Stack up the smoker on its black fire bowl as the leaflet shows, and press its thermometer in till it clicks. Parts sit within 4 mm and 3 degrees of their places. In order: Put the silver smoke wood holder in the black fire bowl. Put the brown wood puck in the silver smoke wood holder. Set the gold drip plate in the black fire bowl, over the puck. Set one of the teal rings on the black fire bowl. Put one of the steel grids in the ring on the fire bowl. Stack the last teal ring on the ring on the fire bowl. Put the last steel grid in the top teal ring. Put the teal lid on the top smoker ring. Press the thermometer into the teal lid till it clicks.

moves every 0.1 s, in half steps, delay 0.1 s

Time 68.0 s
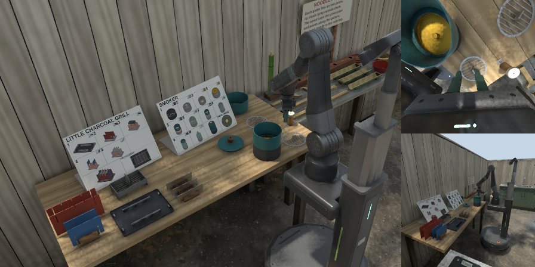C537 R587802659500600500505500600031e599670602

R557578516502466500500
R543578511502468500500
R532572506502470498500
R518556501500478498500
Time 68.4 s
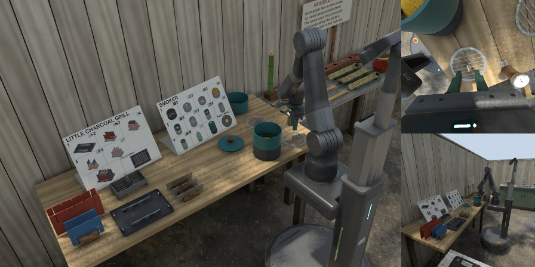C537 R598819662499600500480500598031e597676619

R508536499500486500500
R502516498
hold
hold
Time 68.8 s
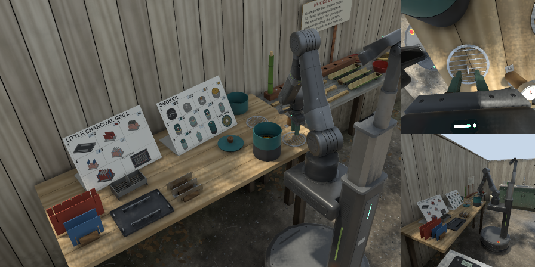C537 R600826662500600500471500596031e595681629

hold
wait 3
R500508500500498500500
R498518500
R498530500500498500500
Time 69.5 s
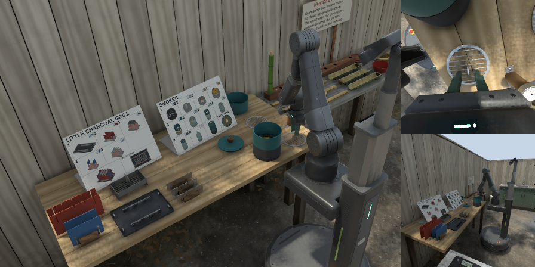C537 R600827662500600500471500596031e594681629

R498538498500496500500
R500534498
R500524498
hold
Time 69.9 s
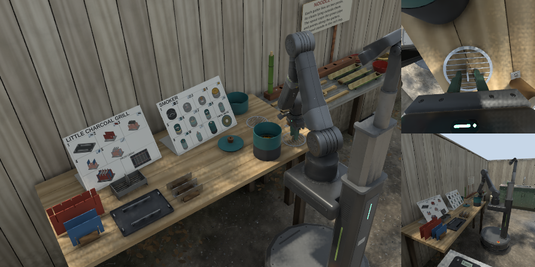C537 R599834662500600499469500595031e592686636

R500502498
hold
R500500498502500500469
hold
hold
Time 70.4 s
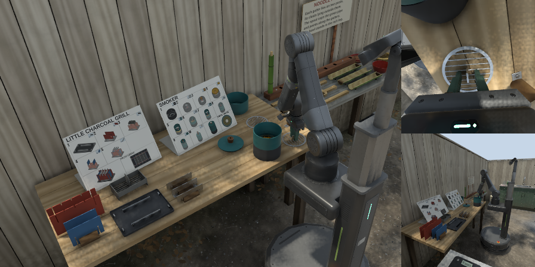C537 R600835662500600500469500595031e591687638

R500498500
hold
hold
hold
